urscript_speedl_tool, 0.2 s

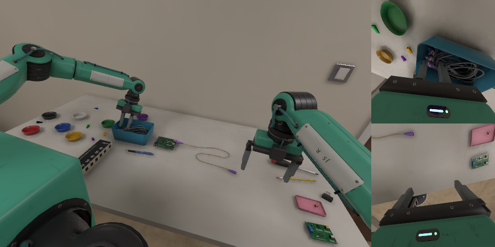R 269 358 382, 0 100 0, 95 0 -31, 110. L -259 485 770, -25 94 -24, 97 22 -12, 28. Base. Camera 1346, 5 50 86, 100 -10 0

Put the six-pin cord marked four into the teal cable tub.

speedl(in_tool([0.000, 0.000, 0.000, 0.00, 0.00, 0.00]), a=5) # right
rq_move(0) # right
speedl(in_tool([0.006, 0.006, -0.174, -0.13, 0.18, 0.04]), a=5) # left
rq_move(191) # left
set_base([0.000, 0.000, 0.00])
